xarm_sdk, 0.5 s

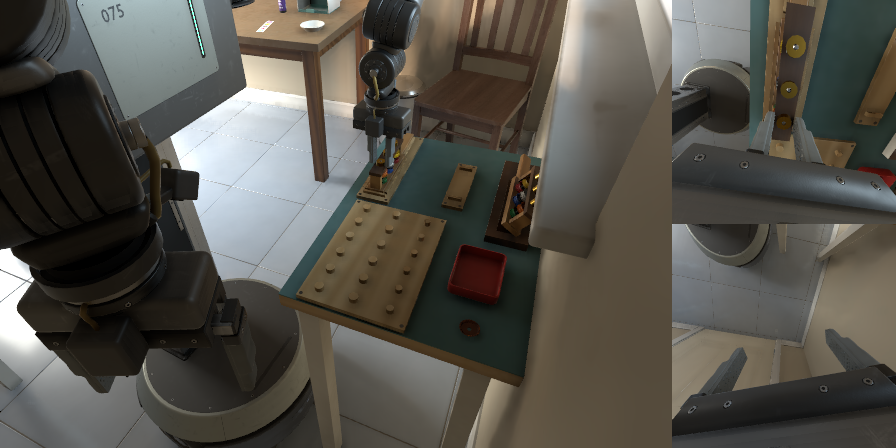R 480 -369 273, 0 0 -100, 88 47 0, 110. L 382 278 72, 0 0 -100, 100 -2 0, 27. Camera 696 -455 588, -39 64 -66, 88 48 -5
right.set_servo_cartesian([480.2, -369.4, 272.8, 180.0, -0.1, 117.8])
right.set_gripper_position(850)
left.set_servo_cartesian([382.1, 277.7, 71.6, 179.7, 0.0, 88.7])
left.set_gripper_position(208)

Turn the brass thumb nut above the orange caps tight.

right.set_servo_cartesian([480.2, -369.6, 272.4, 180.0, -0.1, 117.8])
left.set_servo_cartesian([381.9, 277.8, 71.5, 179.9, 0.2, 157.9])
